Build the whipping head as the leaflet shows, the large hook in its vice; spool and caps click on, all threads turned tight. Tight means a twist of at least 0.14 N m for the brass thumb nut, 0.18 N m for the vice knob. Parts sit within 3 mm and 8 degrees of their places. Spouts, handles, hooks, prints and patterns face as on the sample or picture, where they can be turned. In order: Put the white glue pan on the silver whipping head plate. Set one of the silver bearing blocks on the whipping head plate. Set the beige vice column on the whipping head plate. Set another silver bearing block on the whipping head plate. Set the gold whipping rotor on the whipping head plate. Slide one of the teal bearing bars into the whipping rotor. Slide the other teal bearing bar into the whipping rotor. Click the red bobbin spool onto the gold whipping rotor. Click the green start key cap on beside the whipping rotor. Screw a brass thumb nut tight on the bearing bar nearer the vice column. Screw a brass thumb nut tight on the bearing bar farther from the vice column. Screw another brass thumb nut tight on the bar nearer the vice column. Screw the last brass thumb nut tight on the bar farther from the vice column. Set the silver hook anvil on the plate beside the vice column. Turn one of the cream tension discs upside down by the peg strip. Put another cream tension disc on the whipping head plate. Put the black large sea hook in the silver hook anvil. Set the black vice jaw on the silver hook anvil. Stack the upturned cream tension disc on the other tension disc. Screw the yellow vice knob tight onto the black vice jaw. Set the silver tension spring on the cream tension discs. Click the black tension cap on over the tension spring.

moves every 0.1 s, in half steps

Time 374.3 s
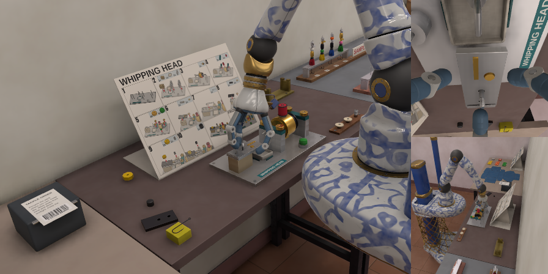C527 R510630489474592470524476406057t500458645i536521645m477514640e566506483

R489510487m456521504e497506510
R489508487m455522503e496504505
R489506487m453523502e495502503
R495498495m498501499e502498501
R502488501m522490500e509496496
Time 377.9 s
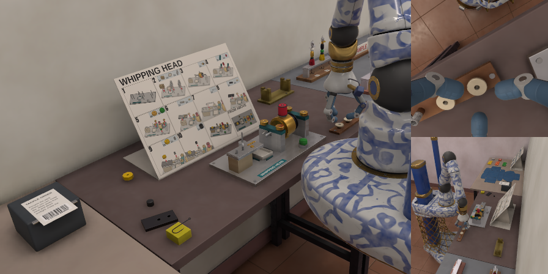C527 R582637532500600500403500526036t500474633i522513633m478513633e583505487

hold
hold
R503512503500502500500
R505526504
R505530504
R502526501
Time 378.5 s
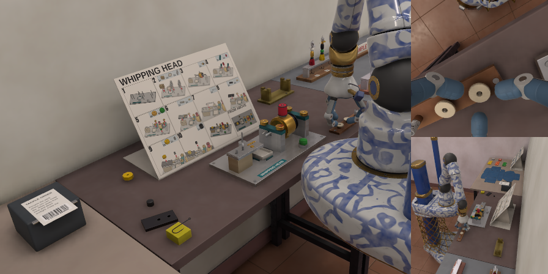C527 R583641532500600500404500527036t500474633i522513633m478513633e583507491

R500514500
hold
R500500500
Rt500505500i496497500m504497500
hold
Ri495497500m505497500
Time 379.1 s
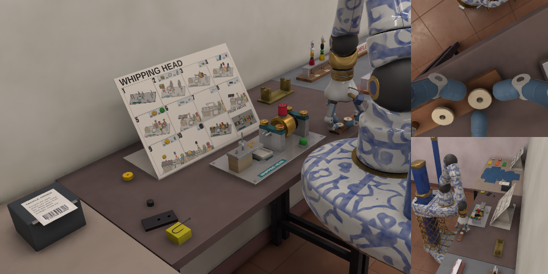C527 R583643532500600500404500527029t500477633i520511633m480511633e583508493

Rt500503500i495498500m505498500
Rt500503500i495498500m505498500
Rt500504500i495497500m505498500
Rt500504500i498499500m502499500
Rt500504499i500500499m500500499
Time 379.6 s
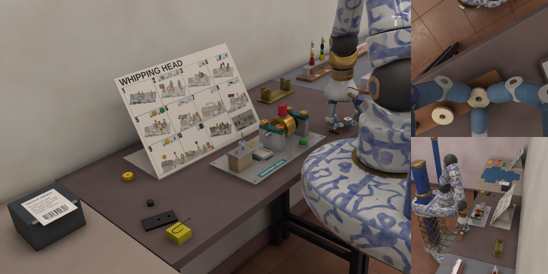C527 R583643532500600500404500527019t500482633i515509634m485509634e583508493

Rt500501499i497498498m503498498
Rt500502498i493496496m506496496
hold
Rt500502498i494497497m506497497
Ri495498497
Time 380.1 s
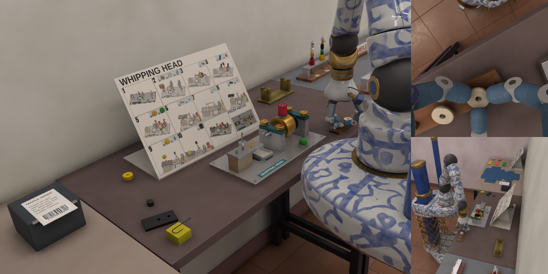C527 R583643532500600500404500527018t500482632i514508633m485508633e583508493

hold
hold
R500490500
R500476500
R502456499
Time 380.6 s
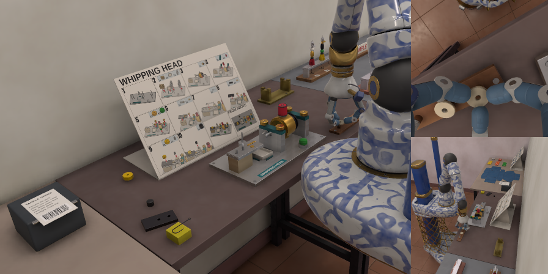C527 R583639532500600500404500527014t500483632i512508631m488507632e583507491

R500442500
R494426498t500502499i497498499m502498499
R485414496t500500502i501500503m499500503
R477426492t500503502i499499503m501499503
R483462493t500504502i498499502m502499502
